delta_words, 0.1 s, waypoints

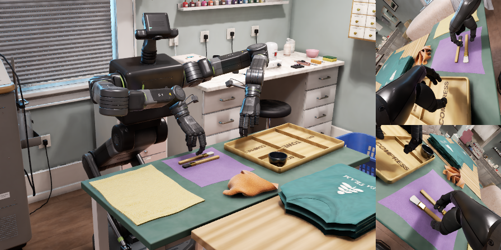R 35 697 1640, 0 100 0, 71 0 -70, 28, tips 15 24 125, 24 67 126, 7 68 126, -10 42 58, -22 41 53. L 236 651 1729, 1 100 1, 27 -1 96, 43, tips 15 -18 124, 23 -76 125, 6 -76 125, -10 -40 66, -21 -39 60. Base. Camera 738, 0 34 94, 100 -1 0

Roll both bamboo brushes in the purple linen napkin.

R left 40 near 10 ccw 31 open 16t500492499i499509499m500509499r500498506l500499505 L left 70 down 30 cw 14 open 1t500500500i500500500m500500500r500500500l500500500 B500500500
